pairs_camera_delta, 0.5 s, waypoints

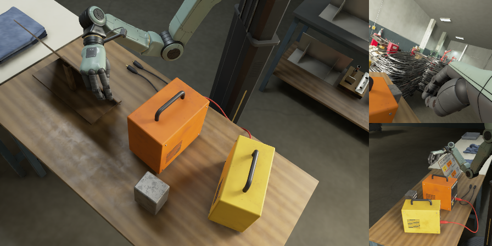R -260 -94 999, 14 89 44, -1 45 -90, 0, tips 19 56 145, 32 62 149, 6 61 148, -13 51 70. Base. Camera 1118, 12 -55 -83

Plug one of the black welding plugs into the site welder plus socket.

position x=+0 y=+0 z=+0 rotation rx=+0.0 ry=+0.0 rz=+0.1 thumb thumb_x=-1 thumb_y=-5 thumb_z=+1 index index_x=+0 index_y=+1 index_z=+0 middle middle_x=+1 middle_y=+3 middle_z=+1 ring ring_x=+0 ring_y=-1 ring_z=+2 | base forward=-90 left=+11 turn_left=-14.9
